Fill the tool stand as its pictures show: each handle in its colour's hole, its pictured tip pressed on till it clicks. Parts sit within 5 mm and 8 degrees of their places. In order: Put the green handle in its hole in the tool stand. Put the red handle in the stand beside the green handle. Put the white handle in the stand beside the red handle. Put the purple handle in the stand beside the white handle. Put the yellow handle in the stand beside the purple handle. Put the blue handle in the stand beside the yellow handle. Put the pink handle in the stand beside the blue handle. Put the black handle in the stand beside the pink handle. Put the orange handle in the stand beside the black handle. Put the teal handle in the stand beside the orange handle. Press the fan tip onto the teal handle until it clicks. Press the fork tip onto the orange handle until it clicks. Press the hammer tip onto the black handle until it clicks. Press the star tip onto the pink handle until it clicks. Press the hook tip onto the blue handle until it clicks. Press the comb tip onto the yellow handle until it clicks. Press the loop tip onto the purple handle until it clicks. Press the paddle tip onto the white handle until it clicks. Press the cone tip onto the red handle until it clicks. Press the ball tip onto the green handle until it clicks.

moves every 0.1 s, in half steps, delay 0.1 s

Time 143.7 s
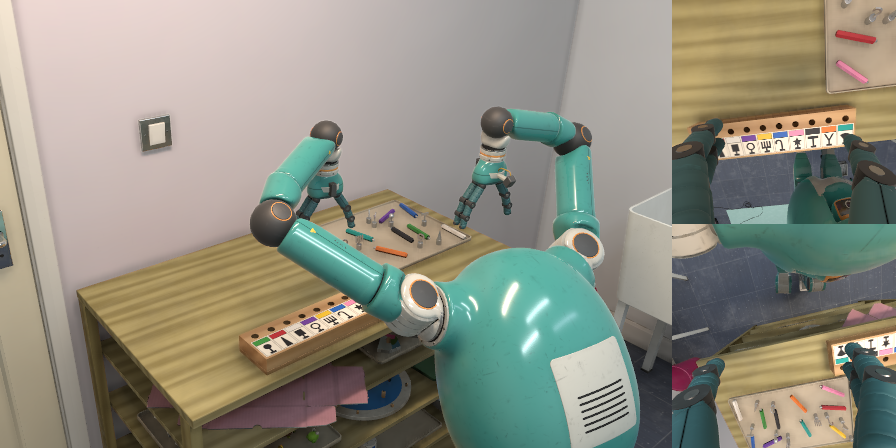C527 R594680623499600500412499452126t500425646i512574647m488574647e654646661 L497690618500600500587500548126t500575645i512426647m488426647e472654552

hold
R500496500e494502506 L500496500
R501484499e483504514 L501484499e493506510
R501470499501500501500e476496515 L501470499e488506517
R500458500e477484511 L499458499501500501500e491492514
R500448497e479474507 L500446500e497480514
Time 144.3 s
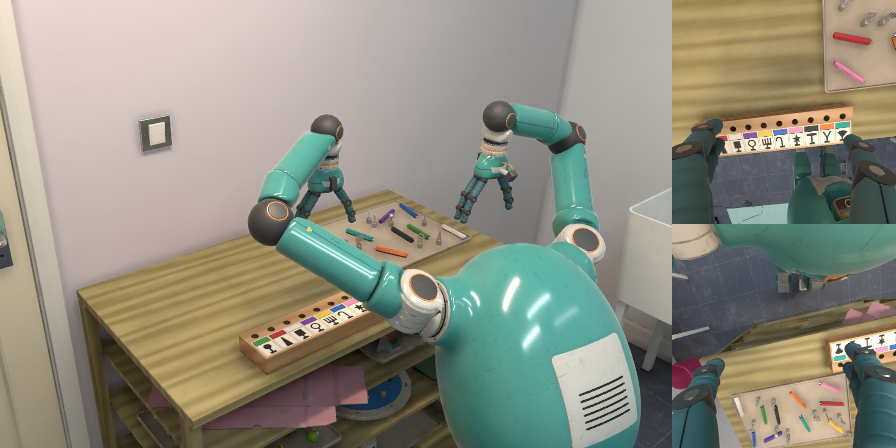C527 R594674622499600500412499452126t500425646i512574647m488574647e650645663 L497684618500600500588500548126t500575645i512426647m488426647e470653554

R500444497e480470502 L501440499e500476514
R500450500503500500500e486468500 L501448499500500500500e501472510
R500456500e493466498 L500456500e501470504
R501458499e497464497 L500458500e503466500
R501456499e500464494 L501456499e504464499
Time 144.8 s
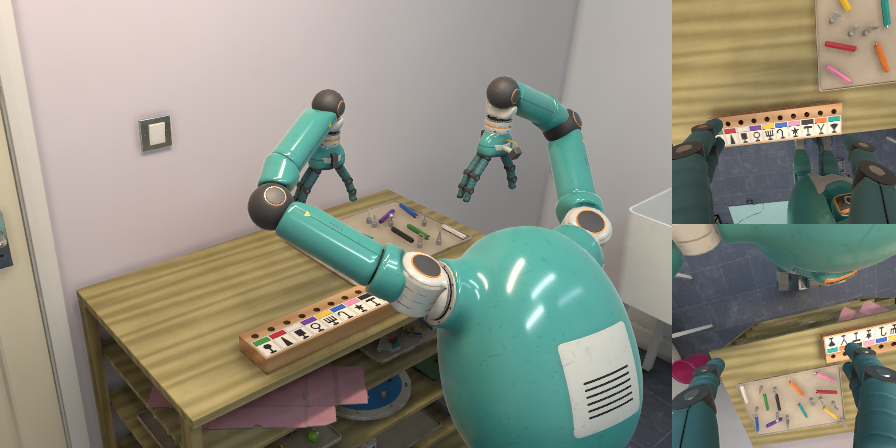C527 R594660622499600501412499453126t500425646i512574647m488574647e647636663 L497669618499600501588500548126t500575645i512426647m488426647e471645557

R501462499e500468494 L501462499e504468499
R500466500e500470494 L500464500501500501500e504470499
R499464499e502468493 L500464500e504470499
R499462499e503468492 L501462501e507470502
R499468501e504474493 L500470503499500499500e508472500
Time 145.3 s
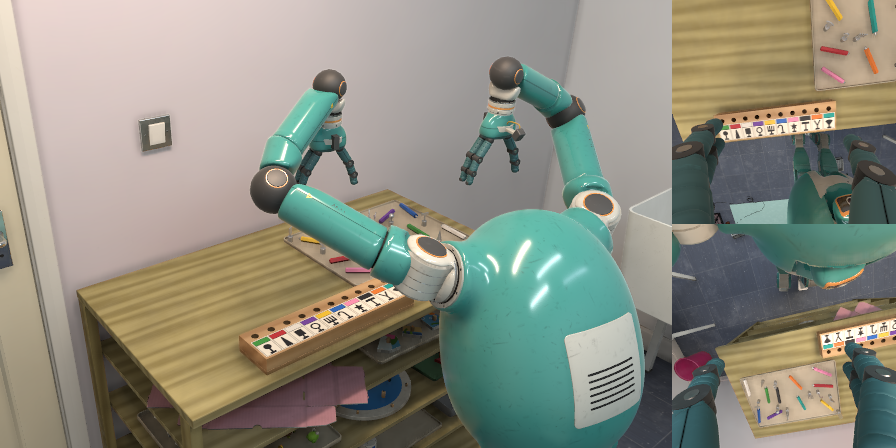C527 R594649622499600501412500452126t500425646i512574647m488574647e647627661 L497659618499600501588500548126t500575645i512426647m488426647e473636557

R499478504499500499500e503482497 L499482504e506476497
R497490506e503492497 L496494504499500499500e507478496
R497500506497500500500e500502500 L499504504499500499500
L499508501
hold
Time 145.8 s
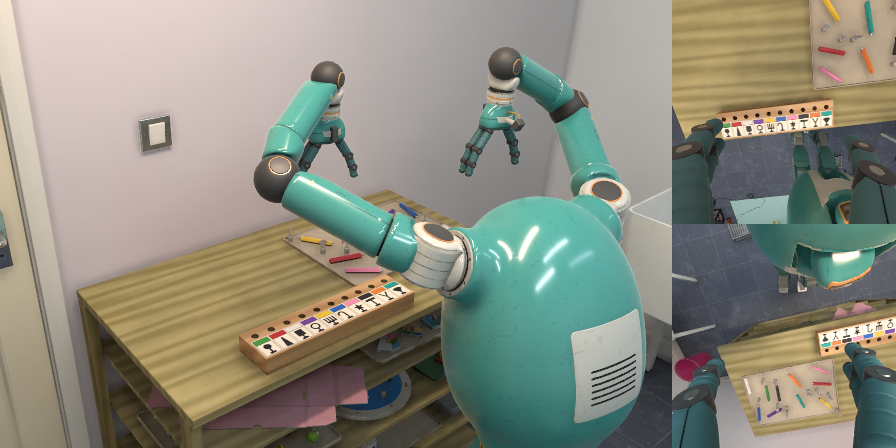C527 R594648623499600499412499453126t500425646i512574647m488574647e648625661 L497658618500600499588500548126t500575645i512426647m488426647e474632556

hold
L501494499
B500501502
B502503508
B504506518
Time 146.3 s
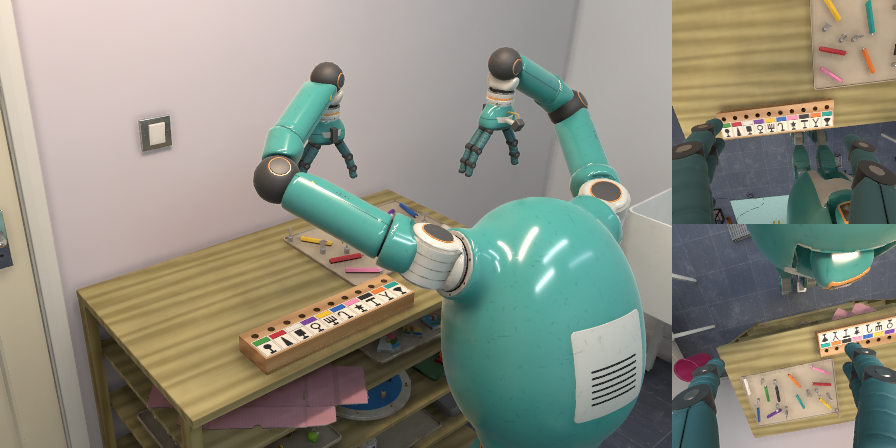C527 R593647623499600500412499452126t500425646i512574647m488574647e646625661 L496657617500600500587500549126t500575645i512426647m488426647e473632555

B505510529
B507514540
B509517549
B510519556
B511522563
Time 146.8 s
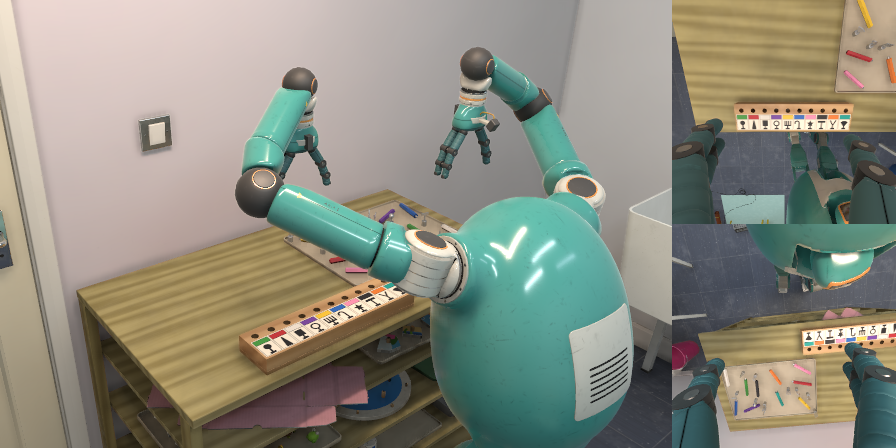C527 R572647619499600499421499439126t500425646i512574647m488574647e619625666 L477657599500600500578500562126t500575645i512426647m488426647e465632534

B512524569
B512526573
B513527577
B513527579
B513527579
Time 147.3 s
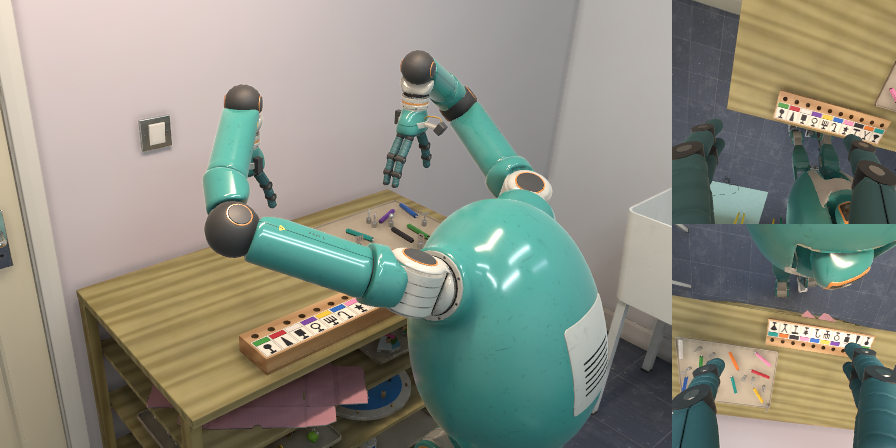C527 R541647608500600499439499421126t500425646i512574647m488574647e580625665 L454657564500600500560500580126t500575645i512426647m488426647e459632502

R502500499 B513527578
B513527577
B513526573
B512524568
B511521562
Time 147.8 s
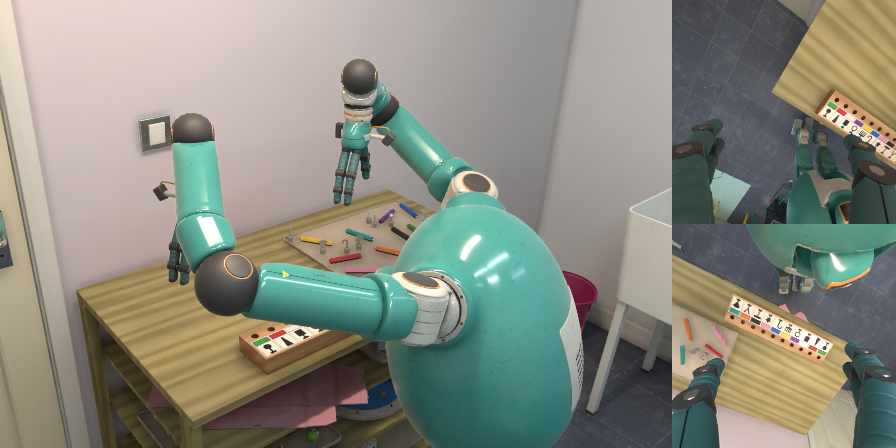C527 R507647582500600499467499406126t500425646i512574647m488574647e522625647 L438657514500600500532500595126t500575645i512426647m488426647e464632453

B509518554
B508516545
B507513537
B505509527
B503505517
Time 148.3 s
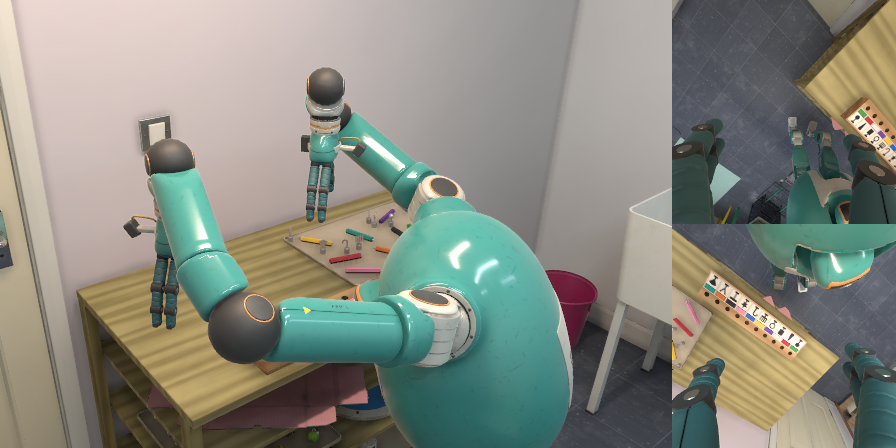C527 R494647566500600499482499402126t500425646i512574647m488574647e498625632 L437657487500600501517499599126t500575645i512426647m488426647e472632431

hold
hold
hold
hold
hold
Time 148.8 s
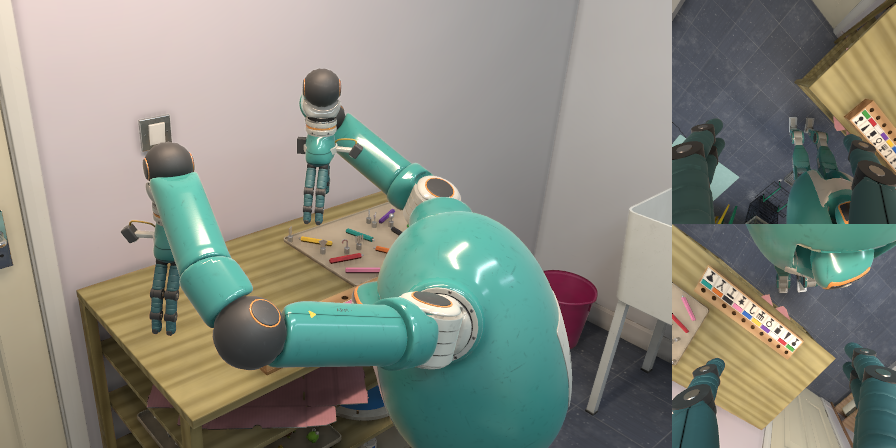C527 R494647565500600499483499401126t500425646i512574647m488574647e497625631 L437657486500600500516500599126t500575645i512426647m488426647e472632429

hold
hold
E498500
E484502
E457506
E424511
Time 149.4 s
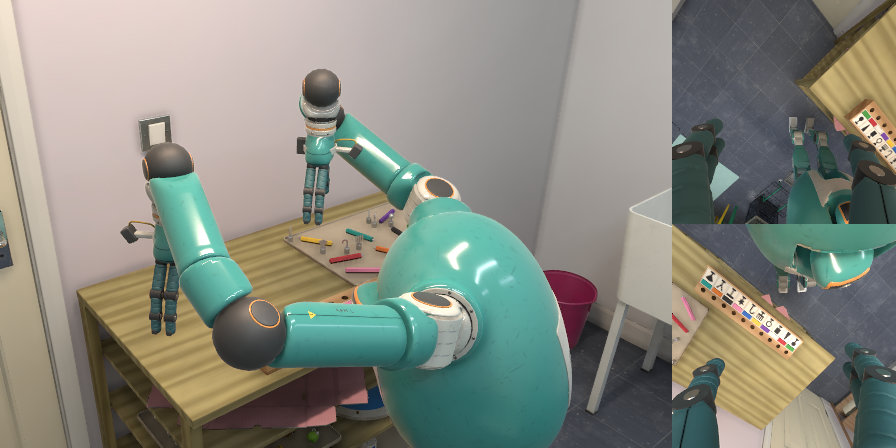C527 R493647565500600499483499401126t500425646i512574647m488574647e497625631 L437657486500600500516500599126t500575645i512426647m488426647e472632429

E393515
E370518
E359519
E360519
E373518
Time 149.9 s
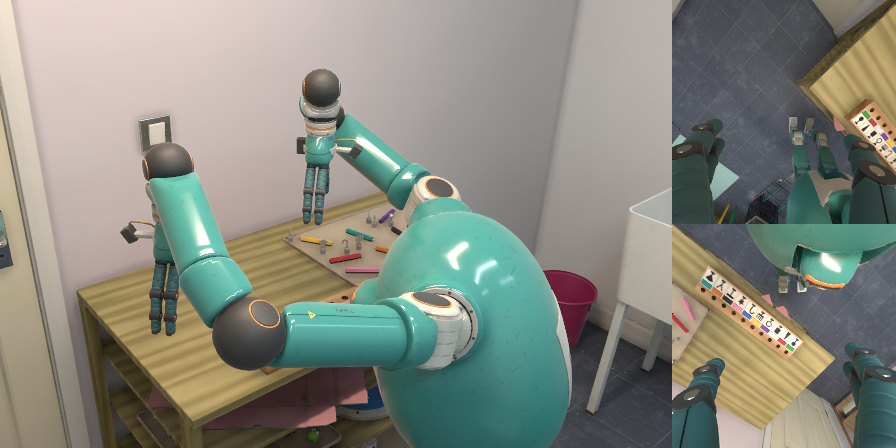C527 R493647565500600499483499401126t500425646i512574647m488574647e497625631 L437657486500600500516500599126t500575645i512426647m488426647e472632429

E398514
E433509
hold
hold
hold
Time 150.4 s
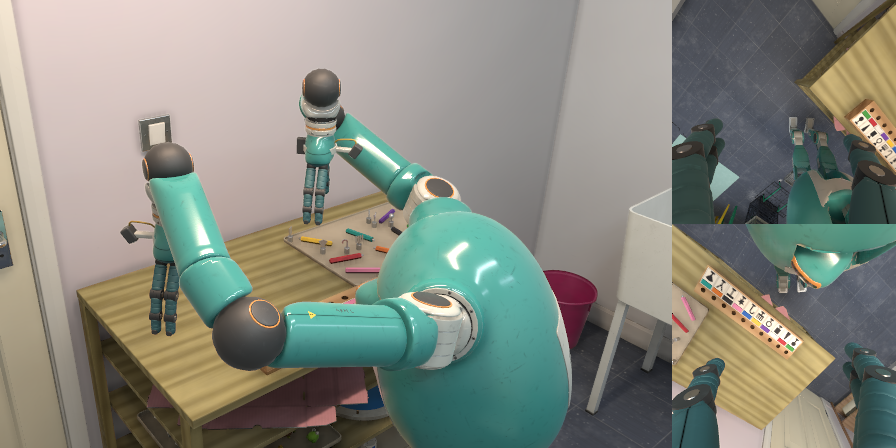C527 R493647565500600499483499401126t500425646i512574647m488574647e497625631 L437657486500600500515500599126t500575645i512426647m488426647e472632429

hold
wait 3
L500502500
L496504502502500501500
L490510503503500502500
L485516507508500503500
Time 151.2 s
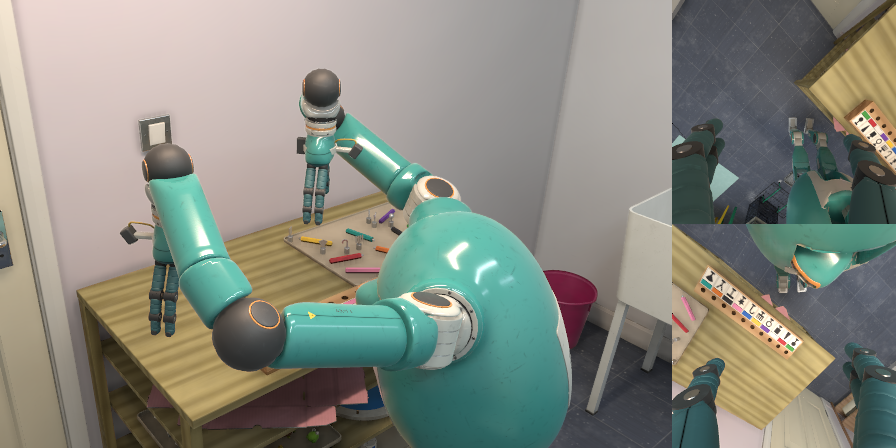C527 R494647565500600499483499401126t500425646i512574647m488574647e497625631 L436658486499600501515499599126t500575645i512426647m488426647e472633429

L480522508511502505500e504510488
L474528509511502508500e509506484
L469534510513502509500e506512485
L463538511516502511500e509514480
L457546509518502513500e512516476
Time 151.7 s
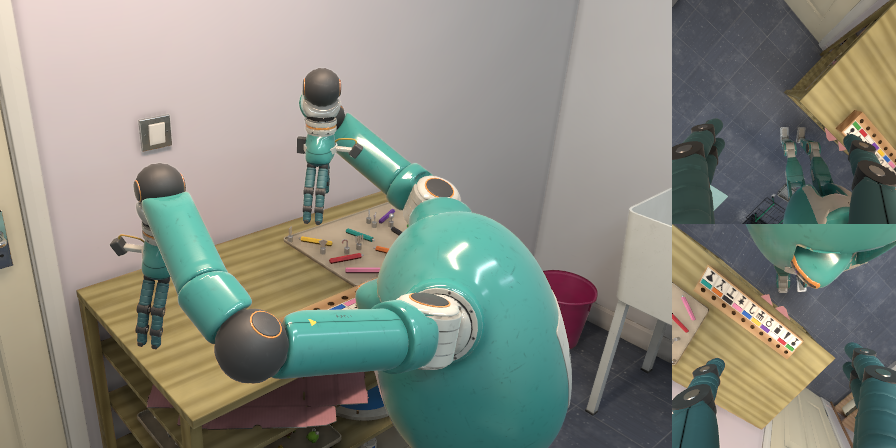C527 R494647565500600499483499401126t500425646i512574647m488574647e497625631 L429667489492599513517488598126t500575645i512426647m488426647e474636425

L454544510520502517500e512518476
L451548507521504519500e514522473
L449550503520504524500e515524471
L448548501519504525500e522516469
L449550496520506527500e521520470
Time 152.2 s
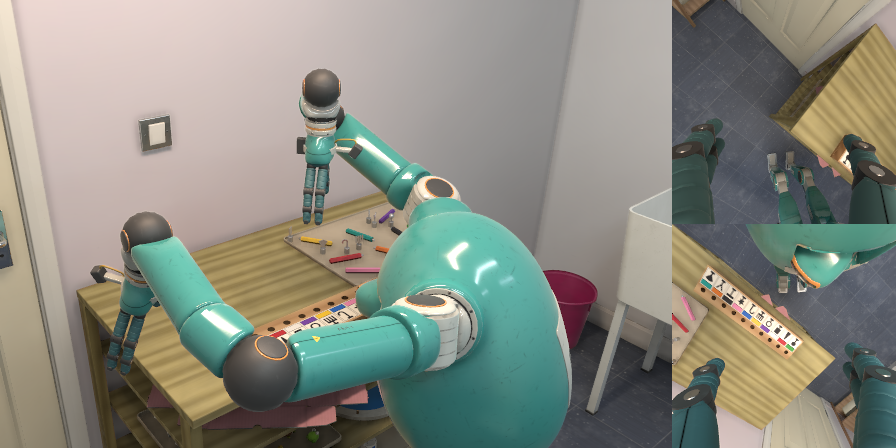C527 R493647565500600499483499401126t500425646i512574647m488574647e497625631 L415680491475592531524475594126t500575645i512426647m488426647e478641418

L450546492518508530500e525520468
L455546488517508531500e527518468
L457542485518508534500e530514467
L463540479515508535500
L470536477514508536500
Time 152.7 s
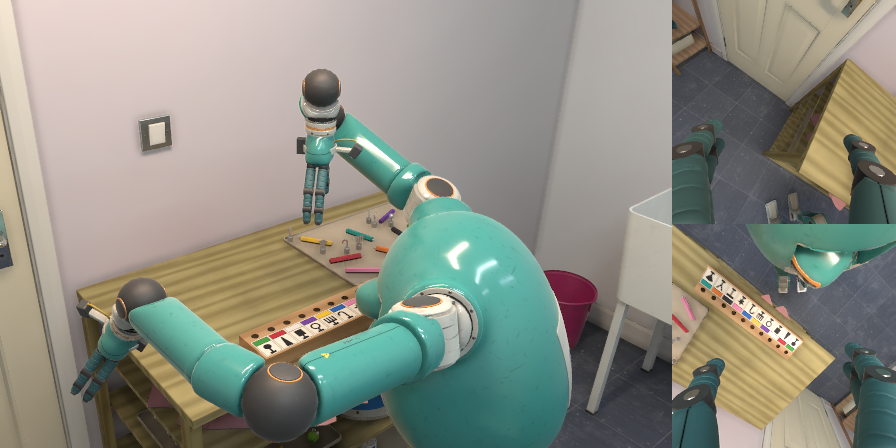C527 R493647565500600499483499401126t500425646i512574647m488574647e497625631 L402692487453575547540471587126t500575645i512426647m488426647e484646410

L478526475512508538500e531512473
L485526472511508537500e533506474
L493520471511508537500e530506477
L502518470509508536500e533504477
L507512469508508535500
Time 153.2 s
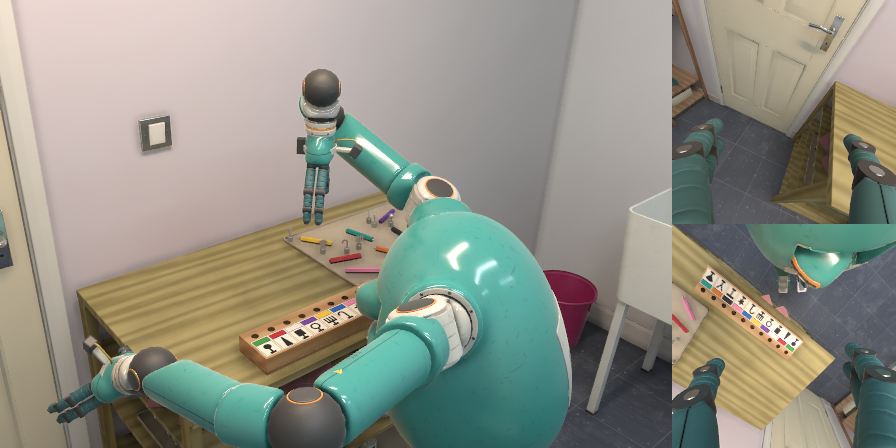C527 R493647565500600499483499401126t500425646i512574647m488574647e497625631 L398698481437553556554478581126t500575645i512426647m488426647e491648404

L515506469508508535500
L521506470507506532500
L522500472507506532500
L526498474505506531500
L529496476505506528500
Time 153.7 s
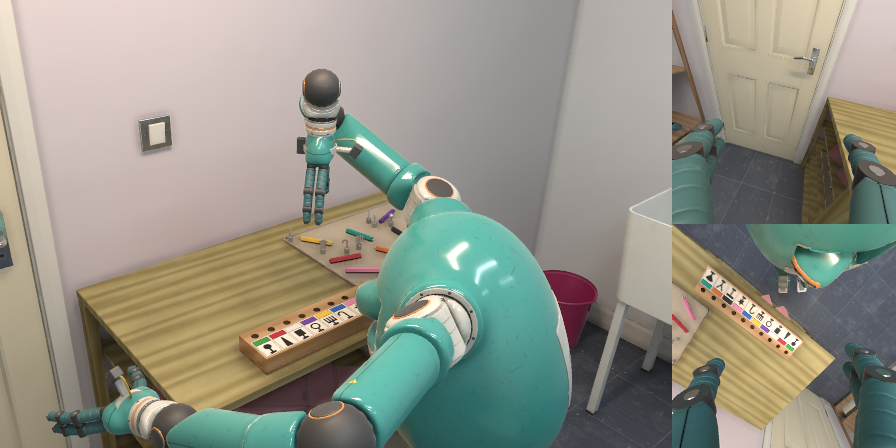C527 R493647565500600499483499401126t500425646i512574647m488574647e497625631 L404698472428526564565494576126t500575645i512426647m488426647e502649398

L529494476506504523500
L528494478505502521500
L525494481503502519500
L523494484503502517500
L521496488502502511500
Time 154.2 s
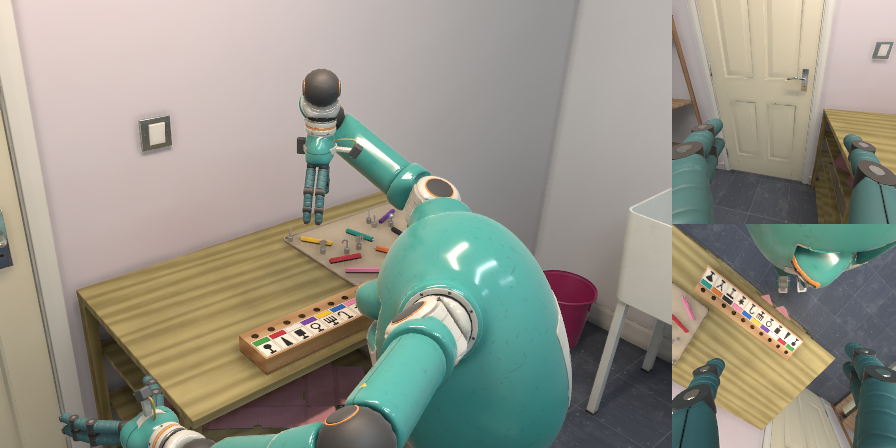C527 R493647565500600499483499401126t500425646i512574647m488574647e497625631 L411696467426509567567504574126t500575645i512426647m488426647e507648396

L516496491501502508500
L509496494501502506500
L504498498500500503500
L501500498
hold
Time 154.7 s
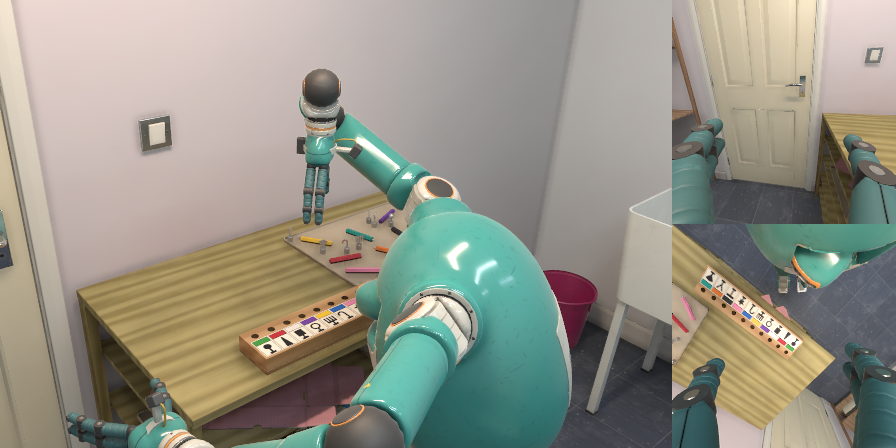C527 R493647565500600499483499401126t500425646i512574647m488574647e497625631 L414695465426505567567507574126t500575645i512426647m488426647e508647396

hold
R501500506504494501500e508490503
R502500514510488500500e517478504
R508500527518478495500e532462510
R512502542525470493500e550450516 Le500496500
R516512557526462487500e559452524
